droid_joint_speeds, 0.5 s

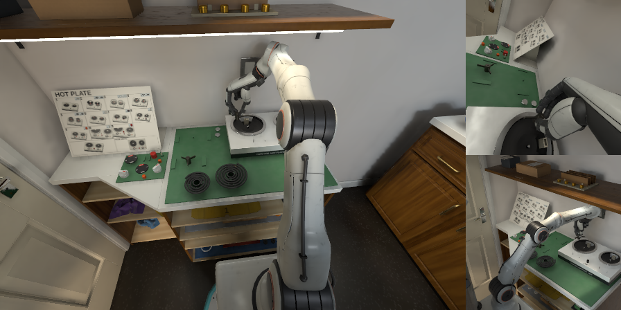R joints 8 37 58 11 86 -99, 763 33 158, 0 1 -100, 52 85 1, 10, tips 22 52 176, 34 84 178, 8 83 178, -14 61 79, -31 60 72. Torso joints 443. Base. Head -7 46. Camera 23 147 631, 69 -8 -72, -12 -99 0

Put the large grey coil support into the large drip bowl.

[0.15, 0.06, 0.06, 0.04, -0.02, -0.17, 1.00, 0.000, 0.000, 0.000, 0.000, 0.000, 0.000, 0.000, 0.000, 0.000, 0.000, 0.000, 0.000, 0.000, 0.000, 0.000, 0.000, 0.000, 0.000, 0.000, 0.00, 0.00]
